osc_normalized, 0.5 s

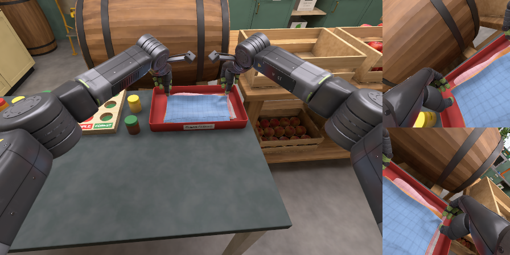R 717 -172 85, -1 3 -100, 100 6 0, 21, tips 15 28 125, 21 65 125, 4 65 126, -13 65 121, -28 67 109. L 715 51 85, 0 -2 -100, -100 2 0, 21, tips 15 -28 125, 21 -65 125, 4 -65 125, -12 -65 122, -28 -67 109. Base. Head -3 42. Camera 121 -5 511, 68 -4 -73, -5 -100 0

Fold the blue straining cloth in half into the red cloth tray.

[0.021, 0.013, -0.066, 0.019, 0.001, -0.007, 0.93, 0.001, 0.070, -0.001, 0.000, -0.045, 0.001, 0.000, -0.055, 0.004, 0.001, -0.053, 0.001, -0.001, -0.049, -0.001, 0.023, -0.024, -0.063, -0.023, -0.009, -0.014, 0.89, 0.003, -0.059, 0.001, 0.000, 0.052, 0.000, 0.000, 0.048, 0.001, 0.000, 0.052, 0.000, 0.002, 0.044, 0.000, 0.000, 0.000, 0.000, 0.000, 0.000]
